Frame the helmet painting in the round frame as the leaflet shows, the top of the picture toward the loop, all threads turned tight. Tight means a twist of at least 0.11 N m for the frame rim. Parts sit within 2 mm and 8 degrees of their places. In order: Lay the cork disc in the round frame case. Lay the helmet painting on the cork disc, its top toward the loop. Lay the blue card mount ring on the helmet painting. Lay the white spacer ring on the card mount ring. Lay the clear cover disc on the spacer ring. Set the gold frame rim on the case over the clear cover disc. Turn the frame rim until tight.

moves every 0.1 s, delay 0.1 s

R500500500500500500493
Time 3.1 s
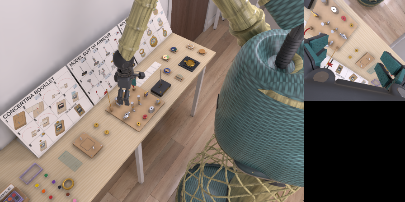C553 R468752451500600500478500403112e520587467

R503501504
R509502511500500500487
R518503523
R526505536500500500493
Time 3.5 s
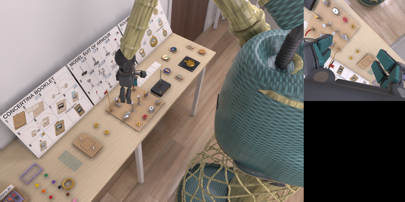C553 R472753456500600500478500403099e521586470

R532507545500501500500
R536508549501503500493
R537509550501503500500
R537510549500503500494
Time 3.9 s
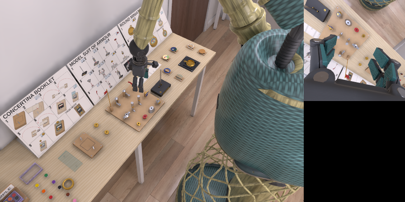C553 R487757477500600500475500403085e525585481

R537510550500504500500
R537511551501505500493
R537512551501505500500
R537512550501505500493
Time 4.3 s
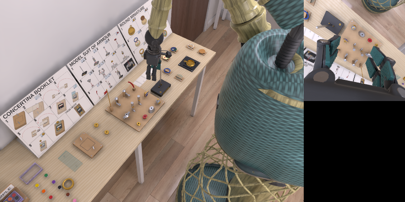C553 R503762499499600499468499405072e530586497

R537512549501505499500
R536513550501505499494
R536514551501505500500
R536515550501505500497
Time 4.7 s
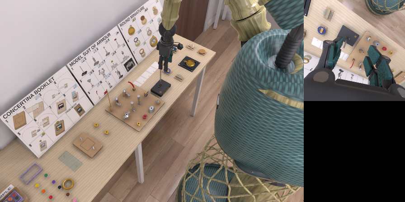C553 R520768521499600499462499408059e537590515

R536516550501506499500
R536516550501506499500
R536517550501505500500
R536518550502505500500
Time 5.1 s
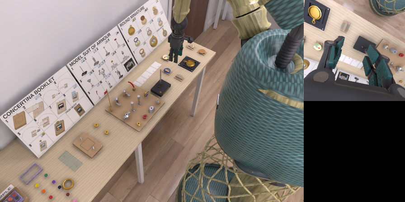C553 R536775542500600499454499411056e548597535

R535520551502505500500
R535521550501505499500
R535522549501505499500
R534523549501505500500
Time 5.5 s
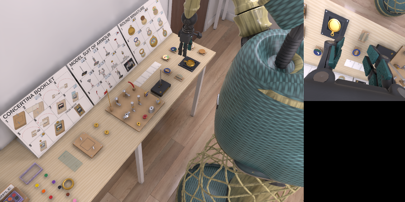C553 R552785564500600499448499415056e563607553

R534524549501505500500e542527535
R534526547501504500500e542529532
R533528547501504500500e540531530
R532529546501504500500e538533527
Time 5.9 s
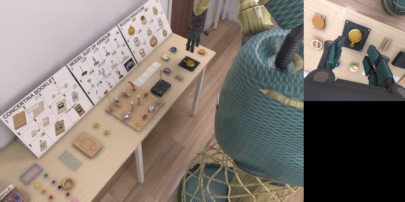C553 R567797584500600499442499418056e584620568

R528528541e534533522
R525527536502502499500e530531518
R521524529e522527514
R516519523e517523511
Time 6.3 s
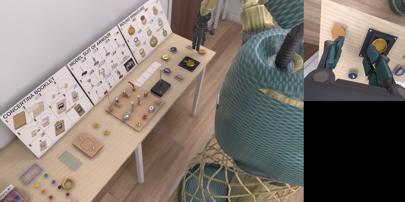C553 R579809600500600499440499420056e599634577

R511514516501500500500e513518508
R507509509
R504504503
hold
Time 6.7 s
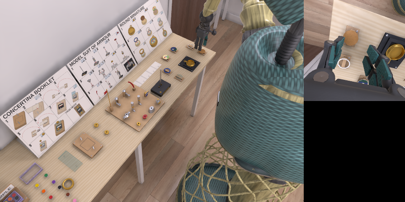C553 R583815607500600499440499420056e602638578

hold
hold
hold
hold
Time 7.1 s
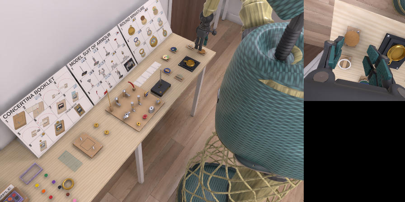C553 R583815606500600499440499420056e598635577

hold
R498497496
R498497495
R498497496
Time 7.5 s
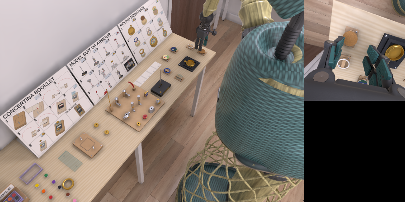C553 R583814605500600500440500420056e596634576

R499499497
hold
hold
hold
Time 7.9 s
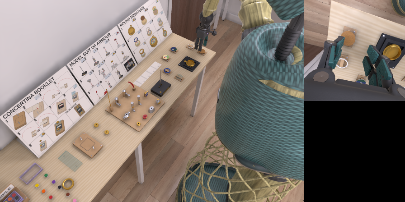C553 R582813604500600500440500420056e596634576

hold
R498501501 B500500499
R497501501 B500500497
R497501501500499500500 B500500495
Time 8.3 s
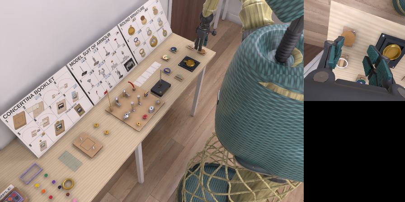C553 R582813604500600500439500420056e598635577

R497502501 B500500494
R495502500 B500500493
R492502499500499500500 B500500491
R490501499 B500500489
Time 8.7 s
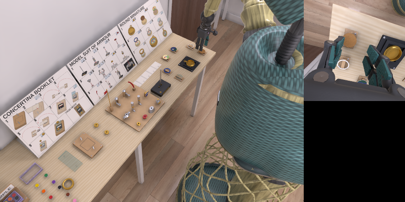C553 R584813604500600500439500421056e602637578

R488501499500498500500 B500500487
R487502499500498500500 B500500486
R484502499500498500500 B500500485
R481501498500497500500 B500500484
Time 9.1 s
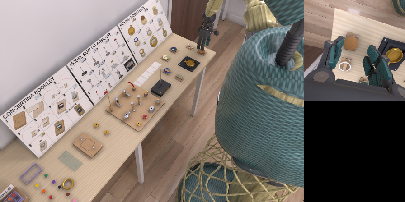C553 R587813605500600500438500422056e606638579

R479500497500497500500 B500500483
R478500497500497501500 B500500481
R477500496500496501500 B500500480
R476500496500496500500 B500500480
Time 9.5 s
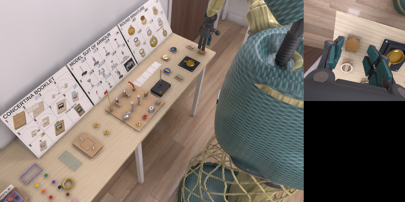C553 R589814605500600500437500422056e611639579

R473500496500496500500 B500500479
R471500496500496500500 B500500477
R471499495500496500500 B500500477
R470499495500496500500e483503500 B500500477
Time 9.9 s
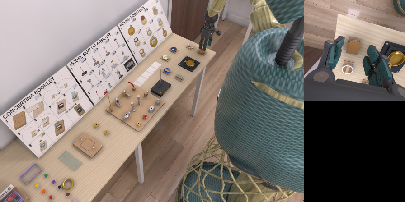C553 R591814605500600500437500422056e613640579

R469499495500496500500e482503500 B500500476
R468499495500496500500e481503500 B500500476
R467499496500495501500e480503500 B500500476
R467500495500495501500e479503500 B500500475
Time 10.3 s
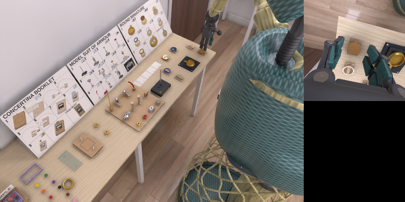C553 R592814605500600500436500423056e617640578

R467500495500496500500e479502500 B500500475
R467500495500496500500e478502500 B500500476
R466499496500495500500e477501499 B500500477
R466499495500495500500e478502499 B500500477
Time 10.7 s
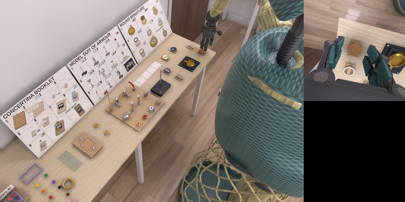C553 R592814605500600500436500423056e620641578

R466499495501495500500e478502499 B500500477
R468498495501496501500e479501499 B500500478
R469499495500496501500e479502499 B500500478
R469500496500495500500e480501499 B500500479
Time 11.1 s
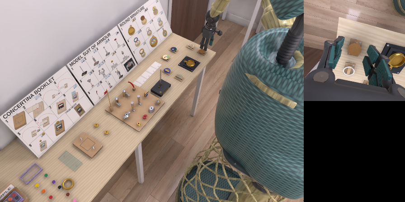C553 R592814605500600500436500423056e622642577

R470500496500496500500e482503500 B500500481
R471499496500496500500e480501499 B500500481
R472499496500496500500 B500500482
R473499496500496501500 B500500484
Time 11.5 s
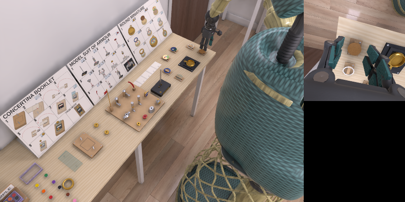C553 R591814605500600500436500423056e623643576

R475499496500497501500 B500500485
R477499496500497500500 B500500486
R479499497500497500500 B500500488
R480499497500497500500 B500500489
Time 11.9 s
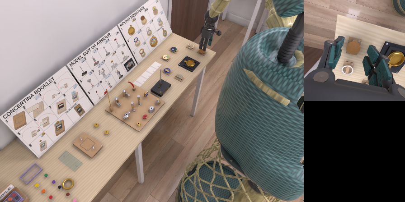C553 R590814605500600500437500422056e624644575

R483499497500498500500 B500500491
R485500498500498500500 B500500493
R486500498500498500500 B500500494
R489499498500498500500 B500500495
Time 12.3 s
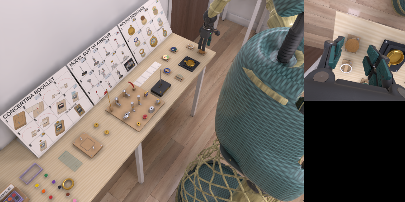C553 R588814605500600500438500422056e623644575

R492499498
R493499498
R494499499500499500500
R495499499
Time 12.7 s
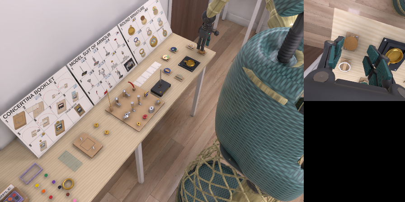C553 R586814605500600500439500421056e622645574

R497500499
hold
hold
hold
R501504501
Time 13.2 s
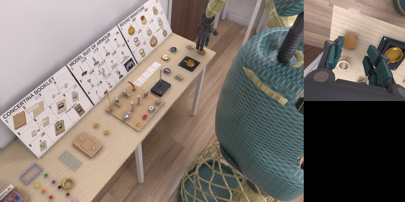C553 R585814605500600500439500421056e621645574

R503510503500499500500
R505514504
R505515505501499500500
R504512504
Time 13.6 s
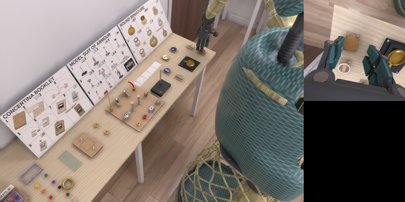C553 R587819606500600500440500420056e621650576

R502508502500499500500
hold
hold
hold
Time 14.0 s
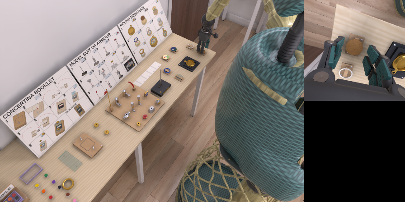C553 R588822607500600500441500420056e622652577

R500500499
hold
R501500500
R503501501
R503501502
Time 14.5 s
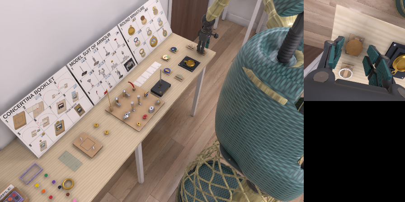C553 R588822607500600500441500420056e623653577

R501501501
hold
hold
hold
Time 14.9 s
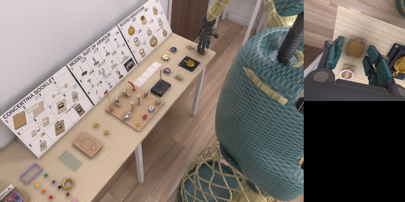C553 R589822608500600500441500420056e623653577

R498503498
R497507497
R497508498
R499507500
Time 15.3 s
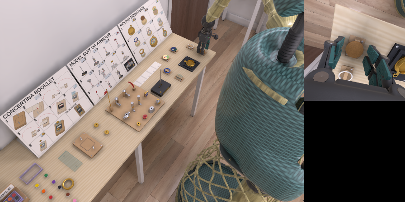C553 R588825607500600500441500420056e621655577

R500504500
R501502499
R500500499501500501500
R500500499501500501482
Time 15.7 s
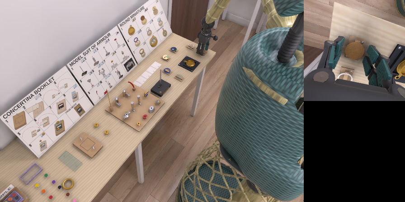C553 R588827607500600500441500420056e621656577

R499499500500500500500
hold
hold
hold
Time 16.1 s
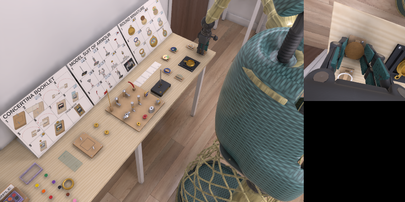C553 R588826607500600500441500420041e621656577

hold
R498491496
R494482491
R484478479
R475480467
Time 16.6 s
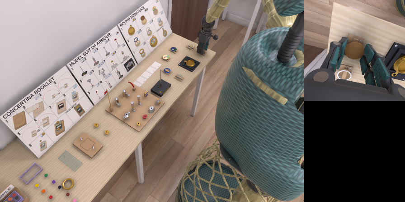C553 R586822605499600500441500420041e617649575

R471486461e458479485
R469493461e456486485
R473499464e457492485
R477503469
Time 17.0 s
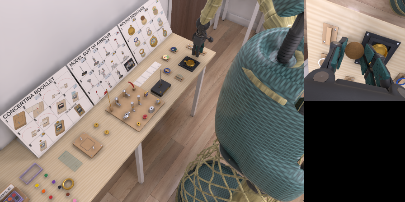C553 R573817589500600501441501420041e597642568

R481507474
R485508481
R491509488
R495509494
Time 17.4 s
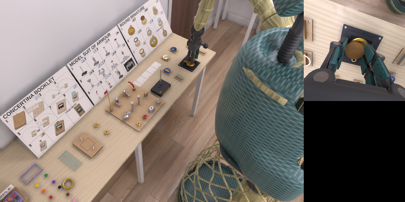C553 R565820579500600501441500420041e584644564

R498506497
R500502499
R500500500
hold
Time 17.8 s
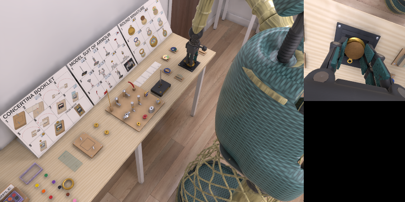C553 R564822578500600500441500420041e583645564

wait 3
R500499500
hold
R500499500
hold
hold
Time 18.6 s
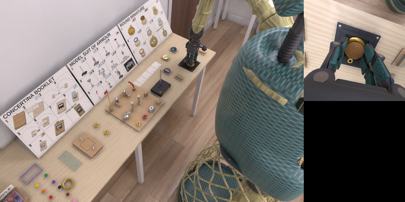C553 R564822578500600500441500420041e583645564

R499500500
R499501500
R499502500
hold
R499501500
